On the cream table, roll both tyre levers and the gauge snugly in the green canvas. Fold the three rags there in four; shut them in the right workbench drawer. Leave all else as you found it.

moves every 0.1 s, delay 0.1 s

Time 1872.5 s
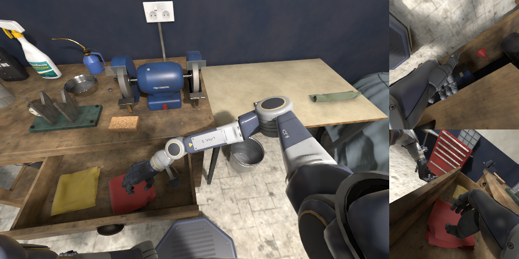C553 R446652294474594480408469474034t515523624i521571625m504572625r487572621l473573609e553584323 L385674250478499598500400499000t564404580i520467603m505464601r492469595l478471572e462634240 E492553

Re497494502
Re492484505
R500499500e490480506
Re490481505
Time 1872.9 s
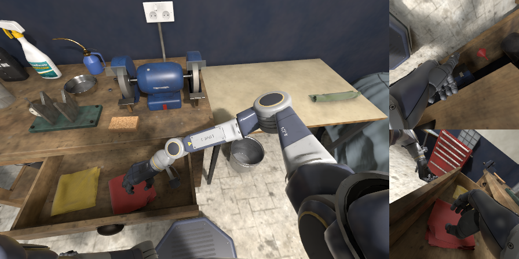C553 R445652294474594479408469474034t515523624i521571625m504572625r487572621l473573609e550579325 L385675250478499598500400499000t564404580i520467603m505464601r492469595l478471572e462634240 E492553

Re490483504
Re491485503
R501500499e491487502
Re493487502
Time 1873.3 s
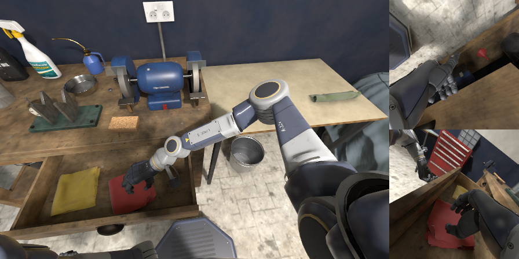C553 R445652294474594480409469474034t515522624i521571625m504572625r487572621l473573609e546572326 L385674250478499598500400499000t564404580i520467603m505464601r492469595l478471572e462634240 E492553

Re491490501
Re492489501
Re492487501
Re490490500
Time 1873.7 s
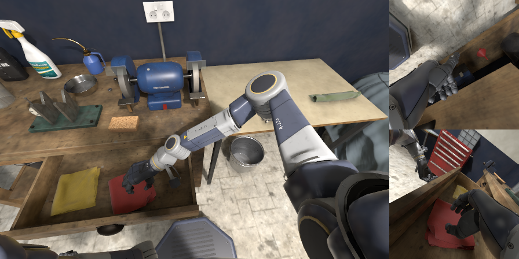C553 R445651294474594479409469474034t515522624i521571625m504572625r487572621l473573609e543566327 L385674250478499597500400499000t564404580i520467603m505464601r492469595l478471572e462633240 E492553

Re492488500
Re490487500
Re490489499 Le500500500
Re490488499
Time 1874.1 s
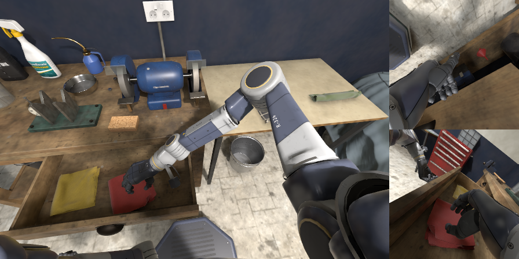C553 R445651294474594479409469474034t515522624i521571625m504572625r487572621l473573609e539561326 L385674250478499597500400499000t564404580i520467603m505464601r492469595l478471572e463634240 E492553

Re488487498 Le499495500
R500501499501501499500t500504500i500496500m500495500r500495500l500495500e486487497
R496503499501506495500e486490497 Le501503500
R493504499501510491500i500495500m500495500r500495500l500495500e486495497
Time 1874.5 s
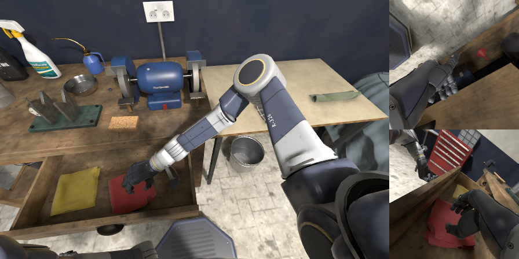C553 R444653294477596482406474480027t516526624i521568625m504567625r487568621l473569609e533557325 L385674250478499597500400499000t564404580i520467603m505464601r492469595l478471572e463634240 E492553

R492504499502512489500t499503500i500496500m500496500r500497500l500497500
R492506499502512489500t499503500r500498500
R492505499502512489500t500501500i500499500m500499500
R492505499502512489500t501508498i500495499m500498499
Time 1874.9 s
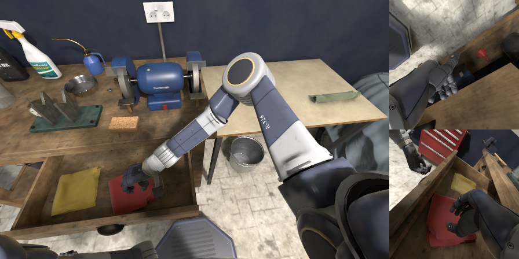C553 R441656294490598486401489495021t515528624i521565625m504564625r487565621l472567609e525555323 L385675250478499597500400499000t564404580i520467603m505464601r492469595l478471572e462634240 E492553

R492506499502512489500t500502500i500499500m500499500
R491506500502512489500t501507498i500496499m500498499e471489486
R491505500502512489500t500499500i500501500m500500501e474492486
R492505500503512489500t500497501i500502500m500501500e476500487
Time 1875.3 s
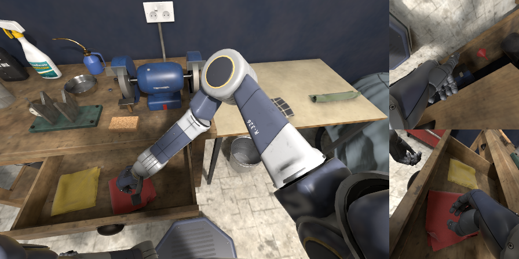C553 R438658295505599489401506513013t516534623i521562625m504563625r487565621l472567609e512550318 L385674250478499597500400499000t564404580i520467603m505464601r492469595l478471572e463634240 E492553

R491506499503512489500i500503501e483506491
R493507498502511490500m500501500e488511494
R499509498501506494500e494514498
R504511498e501513502
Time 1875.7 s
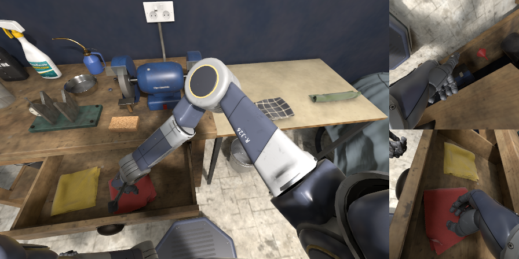C553 R436663294517598490406520527020t515529624i521565626m504564625r487565621l472567609e507555315 L385675250478499598500400499000t564404580i520467603m505464601r492469595l478471572e463634240 E492553

R506511498e503513503
R506511497e505515504
R507510497e505515504
R507508497e507510504
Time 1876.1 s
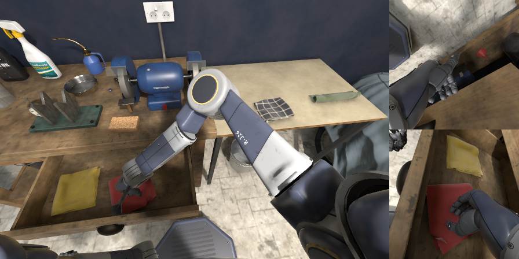C553 R439667293517598490406519527020t515529624i521565626m504564625r487565621l472567609e509561316 L385675250478499598500400499000t564404580i520467603m505464601r492469595l478471572e463634240 E492553

hold
R502501499
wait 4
R502502499
hold
R502501499m500501501
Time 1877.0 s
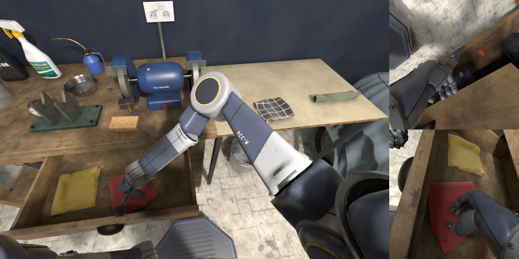C553 R439668293516598490406519527020t515529624i521564625m505564625r487565621l472567609e510562317 L385674250478499598500400499000t564404580i520467603m505464601r492469595l478471572e463634240 E492553

hold
Rm501501501
hold
R502502499
hold
Rm500502501
hold
Rm499502501
R502502498500500500500t500495500i499506500m499508501r500505500l500505500
R502501499500501502500t500487500i499516500m499518500r500511500l500513500
R501501499500501503500t500482500i499525499m500523500r500517500l500517500
R499502500500500503500i500525499m500526499l500513500
